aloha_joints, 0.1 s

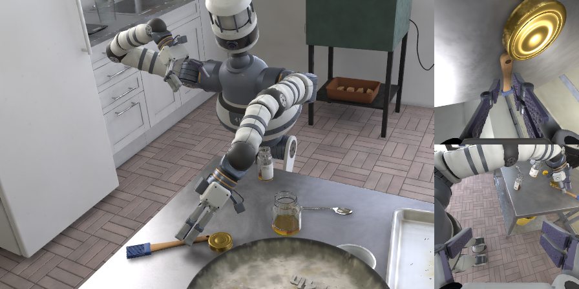R joints 151 64 105 134 133 64 3, 250 -70 189, 23 70 -68, 97 -22 10, 120. L joints 129 1 -23 29 62 -51 -87, 735 200 25, 64 -37 -67, 72 61 34, 26. Torso joints 387. Camera 1453 791 778, -73 -48 -49, -50 86 -9
[2.258, 0.026, -0.403, 0.504, 1.083, -0.884, -1.526, 0.21, 2.644, 1.117, 1.836, 2.339, 2.324, 1.120, 0.059, 1.00, 0.387]

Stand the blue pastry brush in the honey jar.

[2.249, 0.025, -0.407, 0.493, 1.079, -0.880, -1.522, 0.10, 2.645, 1.115, 1.836, 2.337, 2.324, 1.121, 0.058, 1.00, 0.387]
